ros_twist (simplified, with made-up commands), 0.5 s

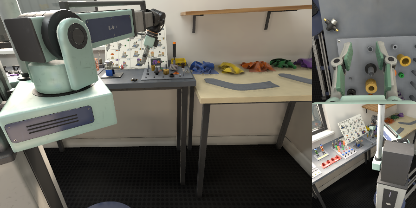R 456 400 945, -32 18 -93, 48 87 0, 41. Base. Camera 68 -543 1161, 39 81 -44, 89 -45 -5

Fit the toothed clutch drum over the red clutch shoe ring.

twist: {linear: {x: 0.147, y: -0.149, z: -0.035}, angular: {x: -0.57, y: -1.04, z: 0.00}}
gripper: {position: 0.041}
cmd_vel: {linear: {x: 0.000, y: 0.000}, angular: {z: 0.000}}
